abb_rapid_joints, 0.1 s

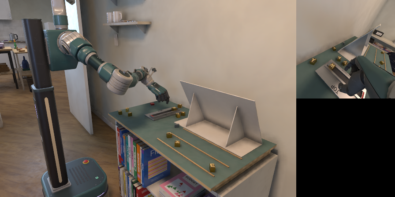R joints 29 59 -47 110 17 -90 121, 519 -344 140, 30 5 -95, 28 -96 4, 27, tips 15 18 124, 15 76 125, 6 44 74, -10 40 66, -22 39 59. Torso joints 653. Base. Camera -263 -1264 569, 55 77 -32, 81 -59 -1
MoveAbsJ [28.6,59.0,-46.7,110.4,17.4,-90.3,121.3], vmax, fine, tool0;
g_MoveTo 27.4;
Set_thumb [15.3,17.5,124.1];
Set_index [15.4,76.0,125.3];
Set_middle [6.3,43.8,74.2];
Set_ring [-9.9,40.4,65.8];
Set_little [-21.7,39.3,59.1];
Set_torso [653.5];
Set_base [0.0,0.0,0.0];

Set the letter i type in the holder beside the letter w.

MoveAbsJ [22.5,68.5,-47.2,120.1,18.4,-79.9,118.7], vmax, fine, tool0;
g_MoveTo 27.5;
Set_thumb [15.1,17.7,124.1];
Set_middle [6.3,43.9,74.3];
Set_ring [-10.0,40.2,65.5];
Set_little [-21.4,39.2,58.5];
